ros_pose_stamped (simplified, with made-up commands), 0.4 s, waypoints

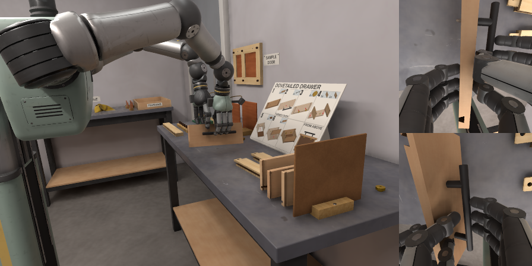R 584 153 909, -6 18 -98, 1 -98 -18, 15, tips 0 -17 144, 23 15 145, 0 16 146, -23 16 146. L 542 198 924, -2 -27 -96, 1 -96 27, 12, tips 0 16 144, 23 -15 146, 0 -14 145, -23 -13 145. Base. Camera 200 -820 1141, 28 93 -22, 95 -31 -7
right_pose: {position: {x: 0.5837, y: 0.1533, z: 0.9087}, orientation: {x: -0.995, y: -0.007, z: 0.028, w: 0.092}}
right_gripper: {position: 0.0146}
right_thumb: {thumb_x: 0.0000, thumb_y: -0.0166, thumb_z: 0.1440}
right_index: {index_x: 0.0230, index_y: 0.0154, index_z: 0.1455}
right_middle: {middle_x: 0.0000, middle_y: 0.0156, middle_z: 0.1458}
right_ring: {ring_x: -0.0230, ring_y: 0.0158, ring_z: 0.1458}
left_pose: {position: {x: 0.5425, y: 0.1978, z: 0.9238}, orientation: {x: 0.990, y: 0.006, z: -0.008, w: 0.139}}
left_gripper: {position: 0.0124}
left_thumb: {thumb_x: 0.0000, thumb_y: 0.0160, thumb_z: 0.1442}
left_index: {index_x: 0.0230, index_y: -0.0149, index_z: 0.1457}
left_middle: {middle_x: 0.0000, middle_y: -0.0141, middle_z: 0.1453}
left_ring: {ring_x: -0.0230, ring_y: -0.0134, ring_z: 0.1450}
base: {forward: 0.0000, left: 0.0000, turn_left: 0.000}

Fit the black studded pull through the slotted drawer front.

right_pose: {position: {x: 0.5841, y: 0.1519, z: 0.9139}, orientation: {x: -0.996, y: -0.007, z: 0.025, w: 0.089}}
right_gripper: {position: 0.0135}
right_thumb: {thumb_x: 0.0000, thumb_y: -0.0167, thumb_z: 0.1439}
right_index: {index_x: 0.0230, index_y: 0.0156, index_z: 0.1454}
right_middle: {middle_x: 0.0000, middle_y: 0.0156, middle_z: 0.1456}
right_ring: {ring_x: -0.0230, ring_y: 0.0152, ring_z: 0.1456}
left_pose: {position: {x: 0.5427, y: 0.1981, z: 0.9250}, orientation: {x: 0.990, y: 0.007, z: -0.005, w: 0.139}}
left_gripper: {position: 0.0000}
left_thumb: {thumb_x: 0.0000, thumb_y: -0.0052, thumb_z: 0.1344}
left_index: {index_x: 0.0230, index_y: -0.0014, index_z: 0.1400}
left_middle: {middle_x: 0.0000, middle_y: -0.0022, middle_z: 0.1413}
left_ring: {ring_x: -0.0230, ring_y: -0.0036, ring_z: 0.1412}
base: {forward: 0.0000, left: -0.0004, turn_left: 0.000}
